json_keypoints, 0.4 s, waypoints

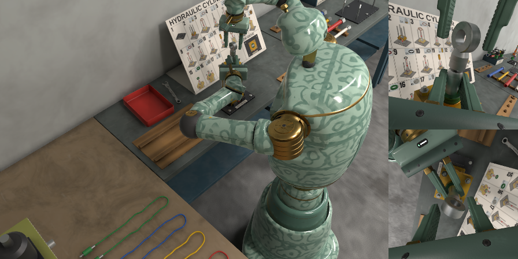R 406 -240 298, 0 0 -100, 99 13 0, 46. L 407 -240 229, 36 -93 -4, -93 -36 0, 22. Base. Camera -29 1064 1271, 30 -61 -73, -92 -40 -4
{"right": {"points": [406.3, -240.2, 418.1, 373.5, -243.9, 298.1, 439.4, -235.6, 298.2]}, "left": {"points": [363.6, -128.4, 233.8, 387.6, -247.7, 229.3, 426.3, -232.7, 229.3]}, "base": [0.0, 0.0, 0.000]}

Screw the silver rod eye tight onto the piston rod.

{"right": {"points": [407.7, -240.2, 417.9, 390.7, -268.6, 297.8, 423.9, -211.2, 297.9]}, "left": {"points": [364.6, -128.4, 233.6, 398.6, -243.8, 229.1, 417.3, -236.6, 229.1]}, "base": [0.1, 0.1, 0.000]}
